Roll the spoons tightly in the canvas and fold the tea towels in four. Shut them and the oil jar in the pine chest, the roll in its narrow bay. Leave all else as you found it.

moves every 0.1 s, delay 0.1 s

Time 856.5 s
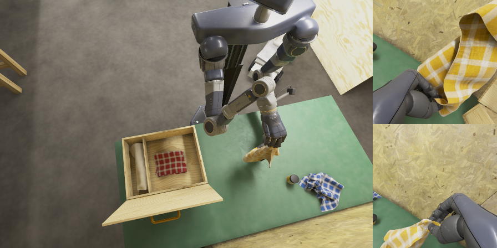C567 R591697311518595473525469408000t515542623i520557626m504556625r487550622l472552609e536722339 L597774313412520457457505590000t516463625i521451625m504451626r488453622l473451609e619757435

R479512506502499497500 L521473501497504495500e561503500
R479512506502499497500 L522471501497504495500e557498497
R480512506502499497500 L521471501497503494500e544495496
R480513507502499496500 L518470501497503494500
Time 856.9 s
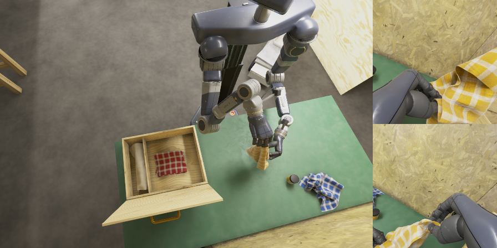C567 R582702313523594477525471407000t515542623i520557626m504556625r487550622l472552609e529730345 L606762313412526461463512592000t516463625i521451625m504451626r488453622l473451609e640757435

R481515508503499496500 L516469501496503495500
R483517508504499496500 L514468502496502496500
R485518509505499495500 L513468502496502496500
R487519510505498494500 L512467502496502496500e525492493
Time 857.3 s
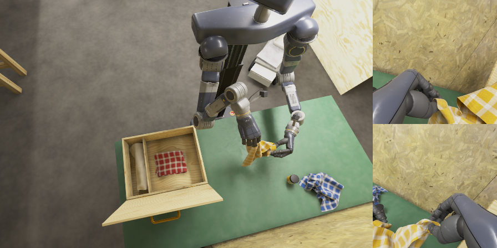C567 R574709316529594481524474407000t515542623i520557626m504556625r487550622l472552609e523739354 L613749313413531463468519593000t516463625i521451625m504451626r488453622l473451609e653755433

R488519510504498494500 L510466502495502496500e525491492
R489520510504499495500 L510466502495501496500e524490492
R489520511505499495500 L509467503496501496500
R489520511505498495500 L509466503496502496500
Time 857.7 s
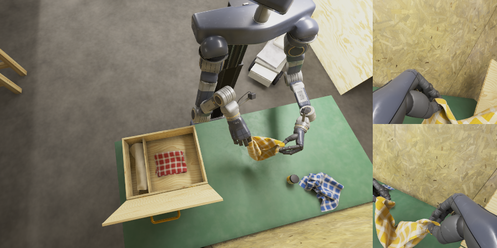C567 R569718320538592488524478406000t515541623i520557626m504556625r487550622l472552609e521749368 L618735314414535463472527592000t516463625i521451625m504451626r488453622l473451609e663751430

R490520510504498495500 L508466502496502496500
R492521510504499495500 L506465502496501496500
R495522510504499495500 L504465502497500497500
R497522510504499495500 L502465502497499497500
